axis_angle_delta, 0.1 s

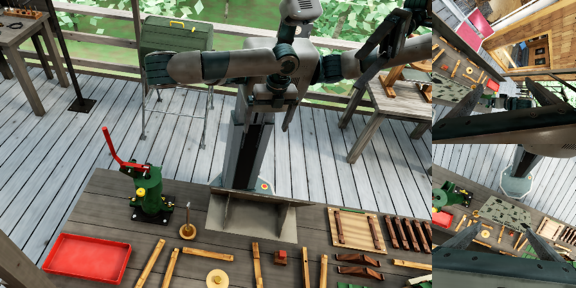R 417 -151 550, 0 0 -100, 1 100 0, 126. L 485 43 815, 47 -72 -51, 22 -47 86, 119. Base. Camera 1101 -467 1206, -68 15 -72, 14 99 8

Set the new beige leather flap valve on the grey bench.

right position: 1.2 -0.7 -2.0; rotation: -0.02 -0.08 -1.00 8.0; gripper: 8.6
left position: 0.0 0.2 -2.0; rotation: 0.99 -0.13 -0.07 7.4; gripper: 7.9
base: 0.0 0.0 0.0
